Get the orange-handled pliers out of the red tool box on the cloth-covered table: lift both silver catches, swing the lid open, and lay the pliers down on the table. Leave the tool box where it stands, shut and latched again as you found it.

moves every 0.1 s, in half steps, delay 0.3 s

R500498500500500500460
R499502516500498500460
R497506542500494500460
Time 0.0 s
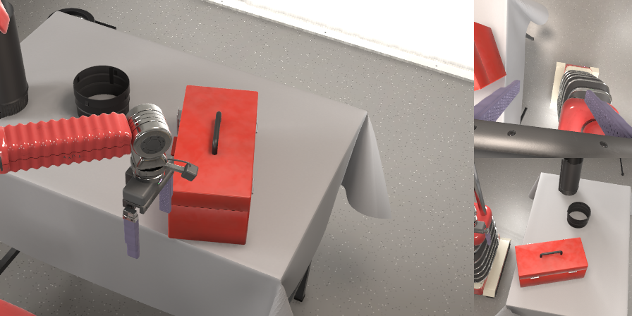C544 R477818522499600500460500408128

R496512572500490500500
R495516599500486500460
R495520615502484500460
R492522618502484500460
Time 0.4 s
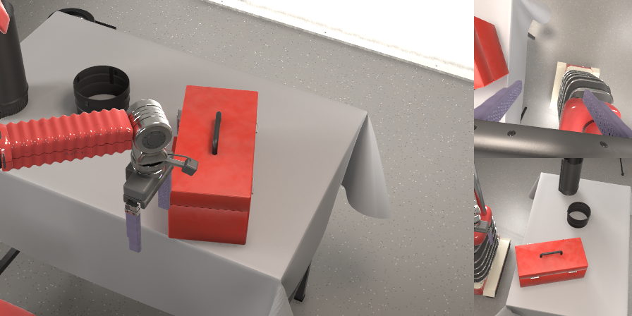C544 R477819528499600500462499407116

R492520618502484498460
R492520618502484498460
R494520619502484500460
R494522619502484500460
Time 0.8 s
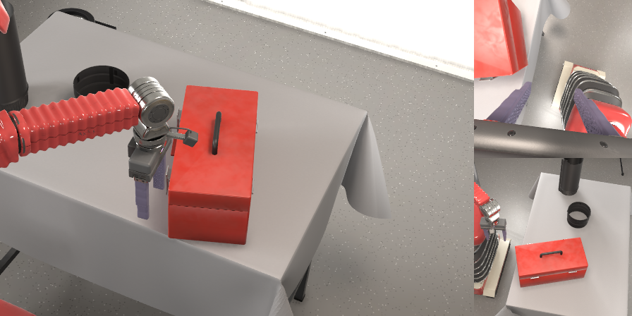C544 R475824551499600499473499404080

R494520617502484498460
R495520615502484498464
R495518599502486500500
R495514574502490500500
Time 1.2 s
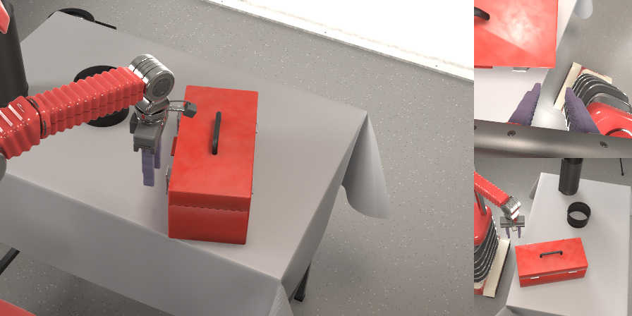C544 R474829577500600499485499401044

R499506544502494500500
R499500518
hold
hold
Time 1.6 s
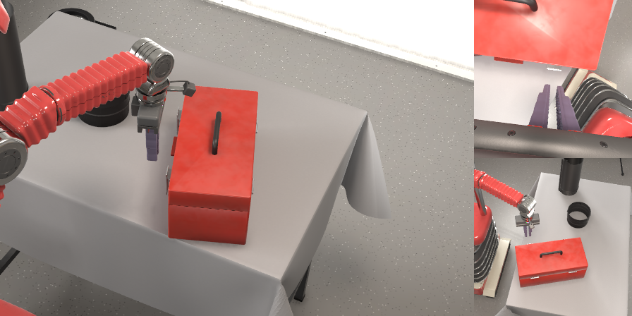C544 R472832595500600499494499400012

R500498500
hold
hold
R500496500
hold
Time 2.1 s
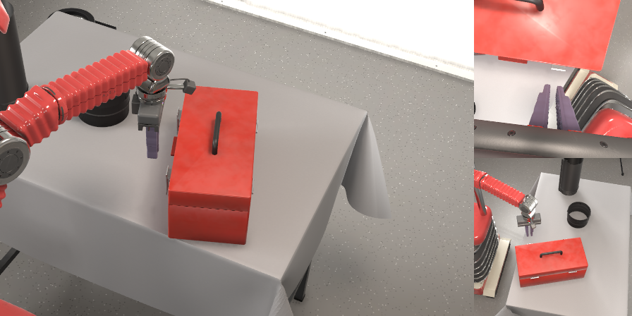C544 R473832596500600500494500400012

hold
R502500498
R511512496
R522528492
R530540489
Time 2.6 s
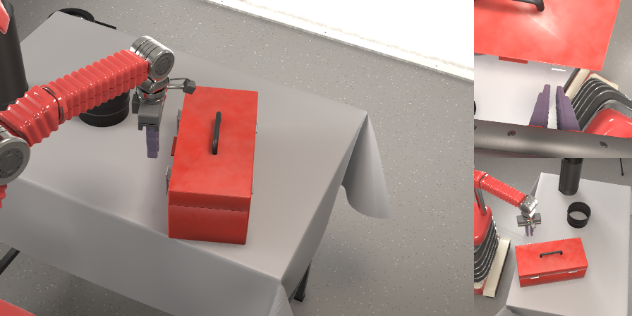C544 R473832596500600500494500400012

R530542489
R521538493
R511528496500502498500
R502516500
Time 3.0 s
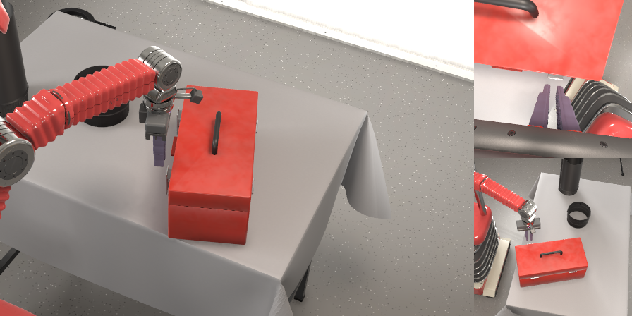C544 R478839595499600500494500400012

R494510499
R484514499
R473518502
R463524502
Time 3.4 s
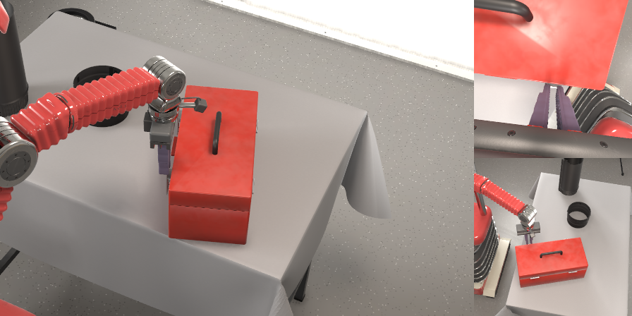C544 R480843594500600500493500400012

R457530503
R455542502
R457548503
R467548503
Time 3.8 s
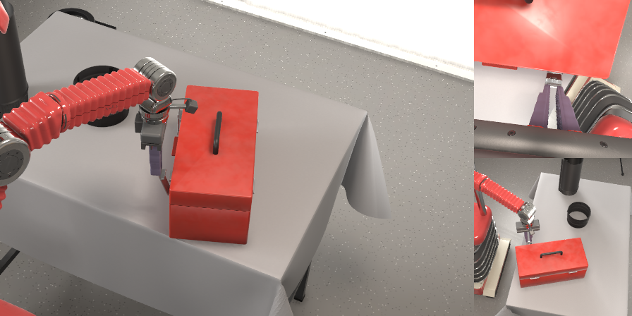C544 R475845594501600500493500400012

R477546502
R488534500
R494520501
R500508502
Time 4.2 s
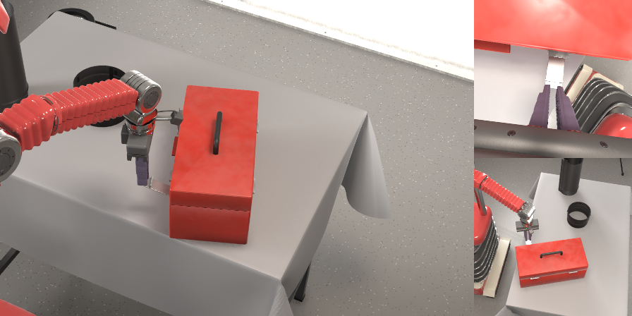C544 R466856595500600500493500400012

R500502500
hold
hold
R498470510502500500500
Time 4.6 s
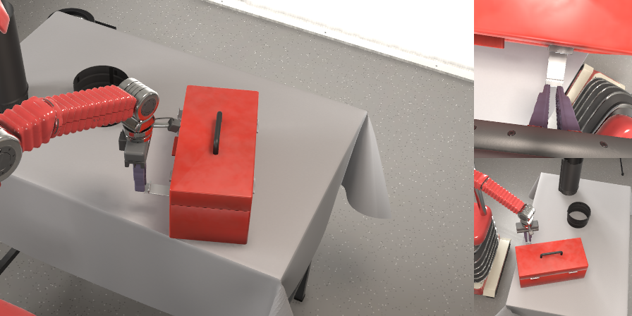C544 R465860595500600500493500400012

R500446526504500501500
R514442563510500500500
R526456596514498498500
R533464615516498499500
R534466619518500499500
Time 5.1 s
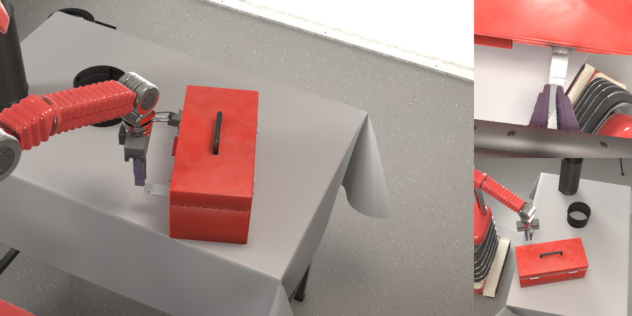C544 R465855597500600502493502400012

R534468619518500499500
R534466619521500497500
R532470611518500499500
R531470603518500499500
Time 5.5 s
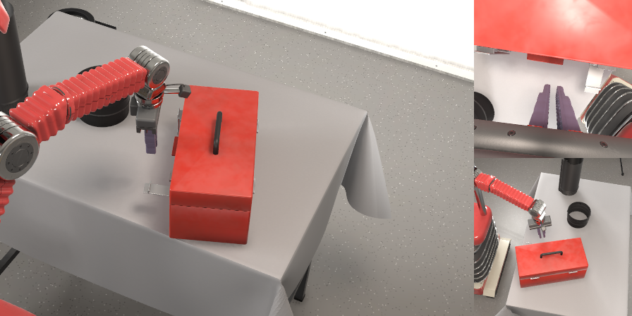C544 R471847620501599512494512401012

R528476588516500499500
R522480573513500498500
R514486547508500499500
R507494521
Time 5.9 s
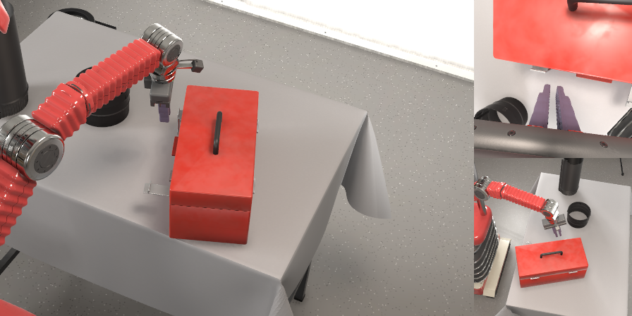C544 R477841643501597525494525403012

hold
hold
R502500500
R510508500
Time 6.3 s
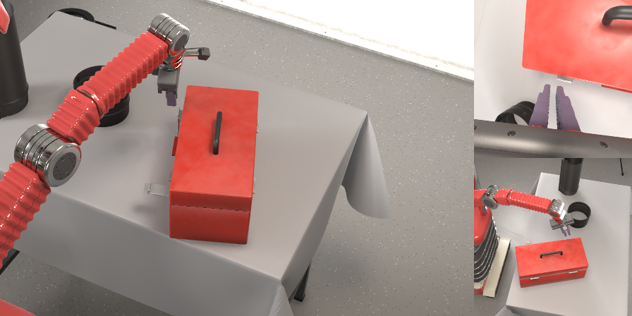C544 R480838654501595530494530405012

R520516499500502498500
R518522499
R510520500
R502514500
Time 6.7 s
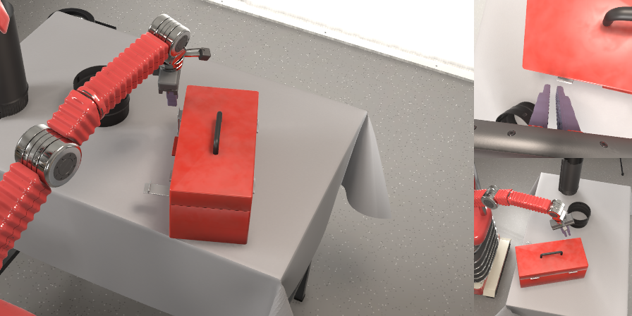C544 R481839654501595531494531405012

R496512501
R485512504
R473516504
R462522506
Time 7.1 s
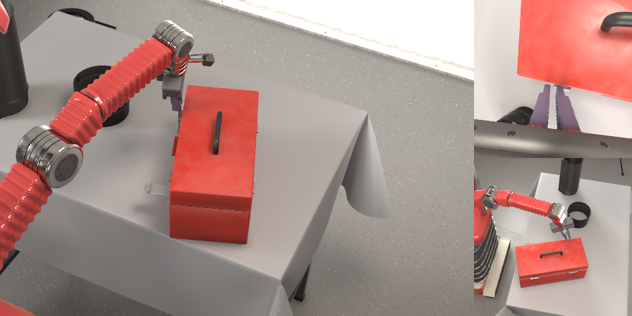C544 R484842654502595531494531405012

R457528505
R455540504
R459550505
R469554503502498500500
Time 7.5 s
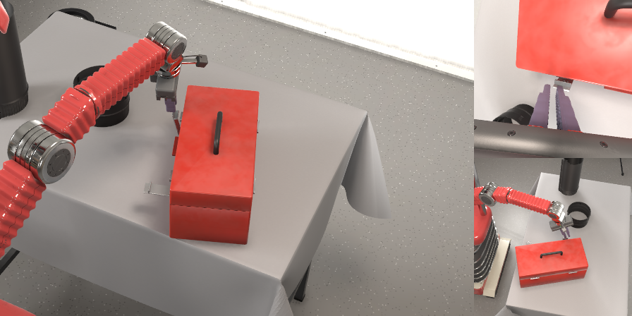C544 R479844654503595531494531405012

R477550502
R488534500
R496522501
hold
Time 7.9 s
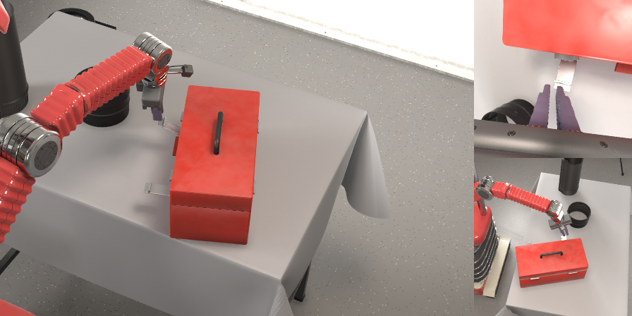C544 R471852655502595530493531405012

hold
hold
R497476495498502498540
R498456486495502491540
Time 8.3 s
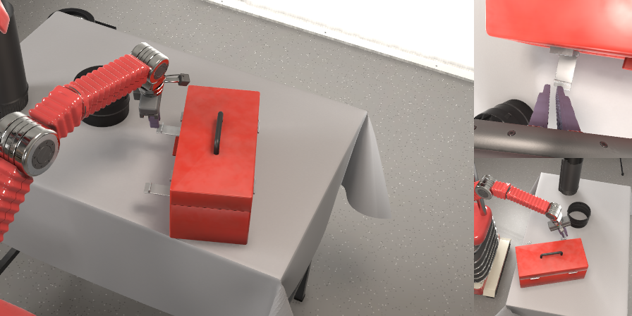C544 R469859655502595531494531405012

R507450459486504477540
R520462430478506462540
R528468418474508453540
R531474412472508451540
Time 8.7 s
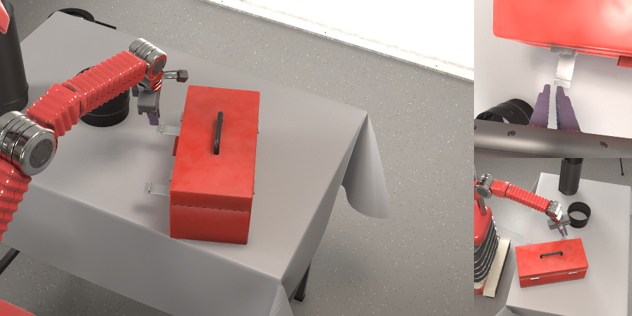C544 R469855653505595530494530405012

R529478412472510451540
R528478418474508453540
R523480435478506462540
R516486454484506473540
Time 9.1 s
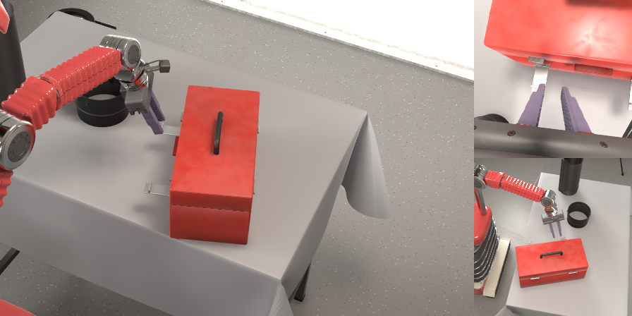C544 R473849640531594515496517402032

R508492475491504484500
hold
hold
hold
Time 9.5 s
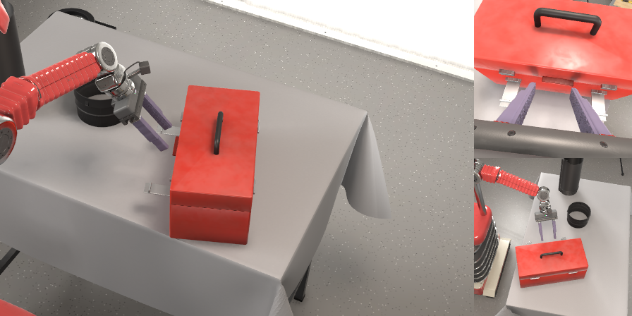C544 R479845623560580498494502400072

hold
hold
R513510496
R525520494
R527524496500500502500
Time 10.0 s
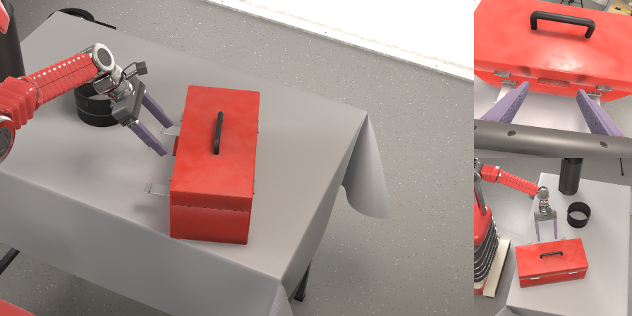C544 R480845622562579496493500400094

R518518499
R511510498
R504502499
hold
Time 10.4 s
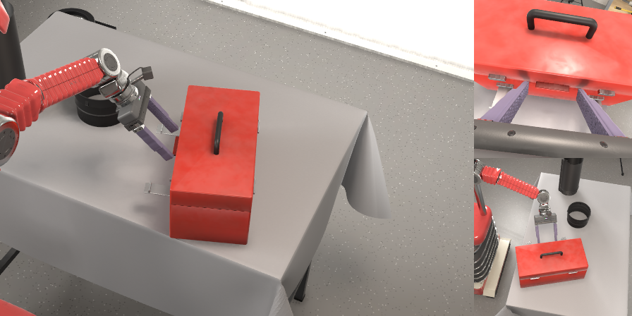C544 R483848622561579496493500400094

R500498500500500500464
hold
hold
hold
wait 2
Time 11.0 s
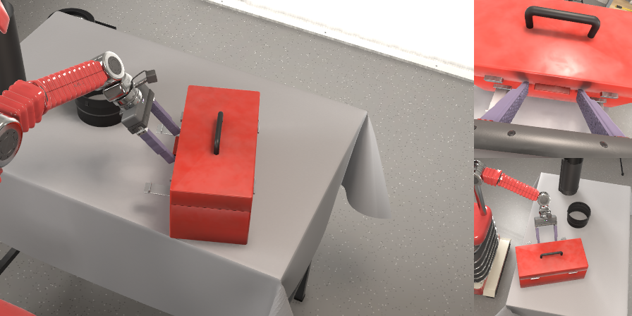C544 R485850621561579496493500400094

hold
hold
hold
hold
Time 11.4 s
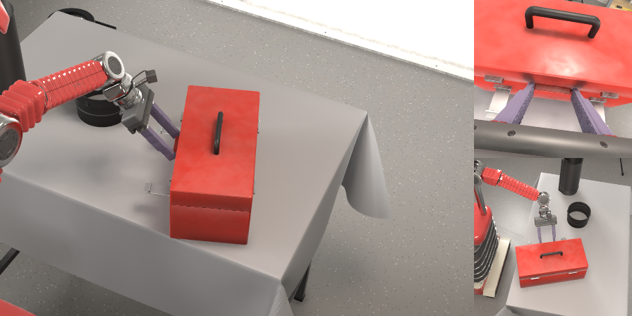C544 R485850622561579496494500400070

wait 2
R502474498501500496500
R506448499499500494500
R514420498500500490500
R523406496500500486500
R535398496501500484500
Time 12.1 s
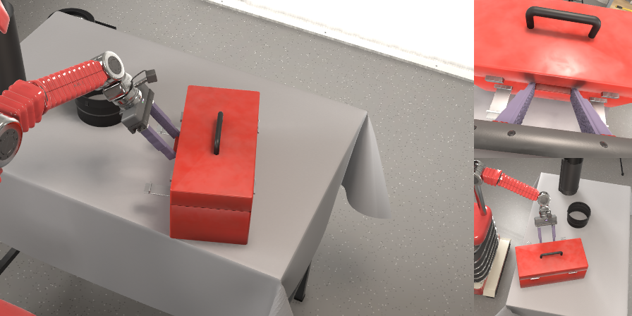C544 R485849622561579496494500400070

R545400496501500484500
R556404493500502486500
R564412493500502486500
R574418492499502484500
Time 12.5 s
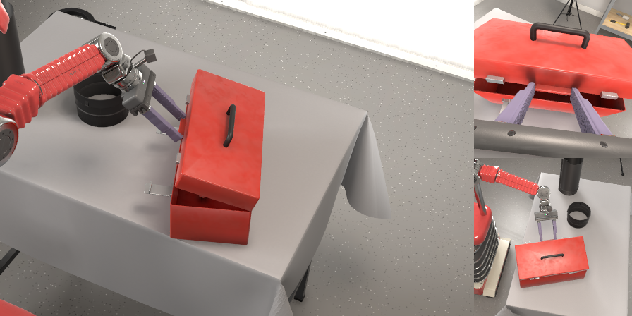C544 R488834621566575496494500400070

R581428491499500484500
R587438490501500484500
R593446489499502484500
R599456490498502486500
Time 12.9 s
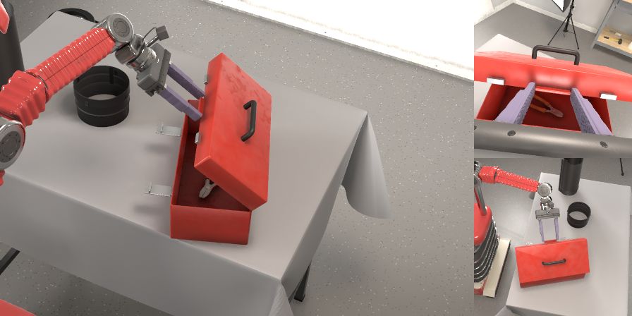C544 R502813621574567495494499400070

R603466489498502486500
R606478488499502484500
R604488487499502484500
R597498488498502486500
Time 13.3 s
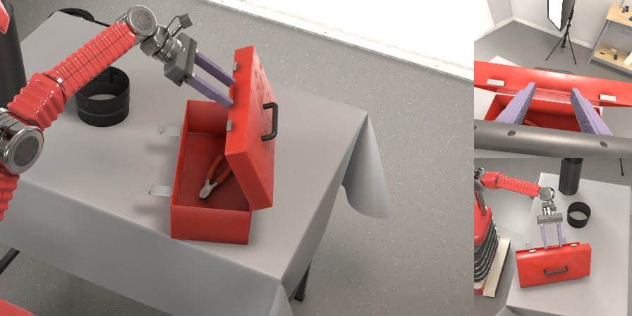C544 R521802620580560495494500400070

R585506490500500488500
R564508495499500492500
R543508495499500494516
R521504497
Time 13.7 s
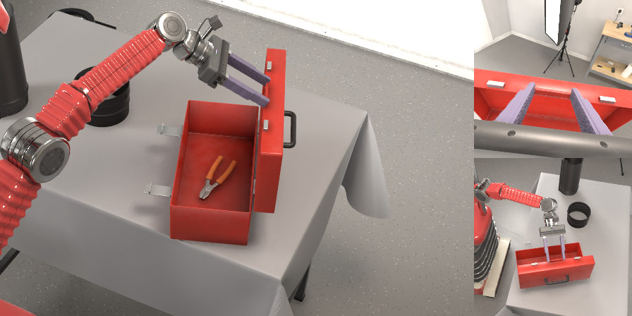C544 R542799618586551495494500400070

R506500499
hold
hold
hold
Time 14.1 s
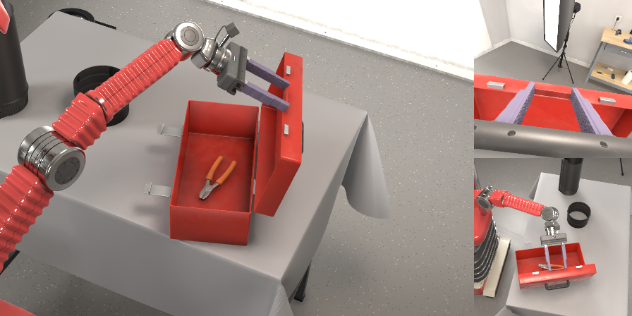C544 R551801617588548495494500400070

hold
hold
hold
R471490501500498502500
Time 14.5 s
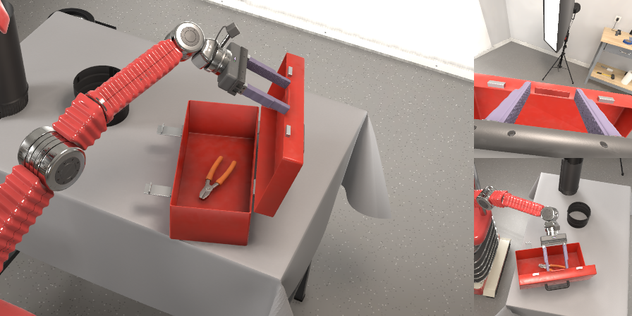C544 R552801617588547494494500400086

R445486503497492506492
R431504502489478514500
R432542496483466526500
R432562493478456533500
R435576491475450538500
